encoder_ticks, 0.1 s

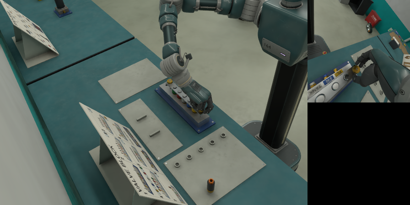R joints 104 37 -115 99 -44 58 104, 456 -20 897, 0 0 -100, -47 88 0, 32, tips 14 23 124, 23 70 126, 6 69 126, -10 42 57, -22 40 52. Torso joints 629. Base. Camera 957 577 1733, -31 -63 -71, -84 54 -11
3227,2465,742,3172,1552,2703,3227,32,14,23,124,23,70,126,6,69,126,-10,42,57,-22,40,52,629,0,0,2048

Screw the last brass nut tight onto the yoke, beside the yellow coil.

3181,2378,796,3062,1560,2927,2964,33,14,24,124,23,71,125,6,71,126,-10,39,61,-21,39,56,629,0,0,2048
